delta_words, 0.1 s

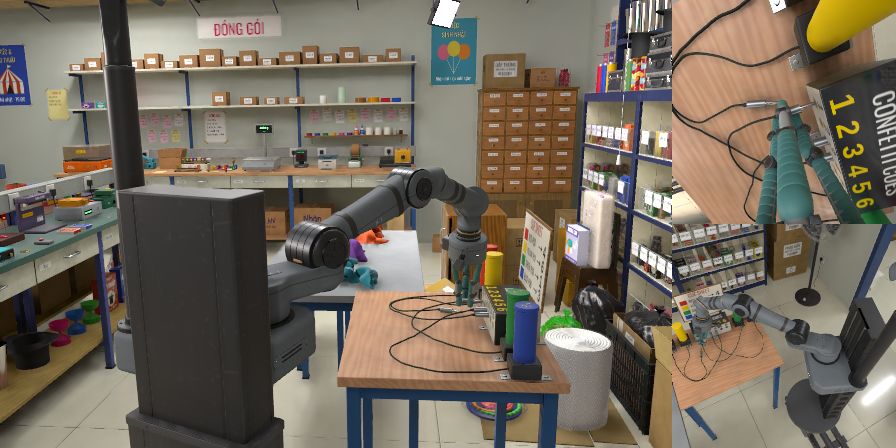R 347 542 1545, 3 97 24, 96 -9 27, 20. Base. Camera 591, 0 20 98, 100 2 0

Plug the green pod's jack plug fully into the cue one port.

R right 9 down 1 near 1 cw 1 tipright 4 close 11 B500500500
